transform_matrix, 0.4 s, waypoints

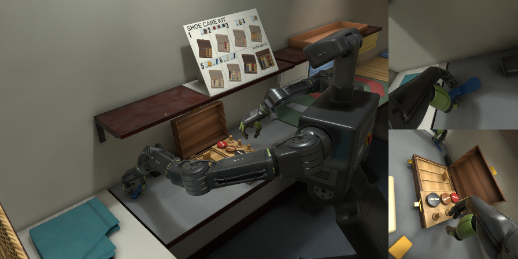R 422 -159 111, 8 -15 -99, 86 51 0, 24, tips 15 27 125, 24 66 126, 7 66 126, -10 40 66, -21 39 60. L 676 333 20, 0 0 -100, -94 -34 0, 36, tips 15 -22 125, 24 -72 125, 6 -72 126, -10 -40 66, -21 -39 60. Base. Camera -245 1056 913, 56 -68 -48, -79 -60 -6
right matrix: -0.506 0.858 0.083 0.422 0.846 0.513 -0.146 -0.159 -0.168 -0.004 -0.986 0.111; gripper: 0.024; thumb: 0.015 0.027 0.125; index: 0.024 0.066 0.126; middle: 0.007 0.066 0.126; ring: -0.010 0.040 0.066; little: -0.021 0.039 0.060
left matrix: 0.343 -0.940 0.000 0.676 -0.940 -0.343 -0.002 0.333 0.002 0.000 -1.000 0.020; gripper: 0.036; thumb: 0.015 -0.022 0.125; index: 0.024 -0.072 0.125; middle: 0.006 -0.072 0.126; ring: -0.010 -0.040 0.066; little: -0.021 -0.039 0.060
base: 0.000 0.000 0.000

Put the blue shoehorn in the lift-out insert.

right matrix: -0.506 0.859 0.083 0.423 0.846 0.513 -0.146 -0.159 -0.168 -0.004 -0.986 0.111; thumb: 0.015 0.028 0.125; middle: 0.007 0.067 0.125; ring: -0.010 0.041 0.066; little: -0.021 0.039 0.059
left matrix: 0.342 -0.940 0.005 0.677 -0.940 -0.342 0.000 0.332 0.002 -0.005 -1.000 0.018; gripper: 0.033; thumb: 0.015 -0.025 0.125; index: 0.024 -0.070 0.125; middle: 0.006 -0.069 0.126; ring: -0.010 -0.040 0.065; little: -0.022 -0.039 0.059
base: 0.000 0.000 0.001
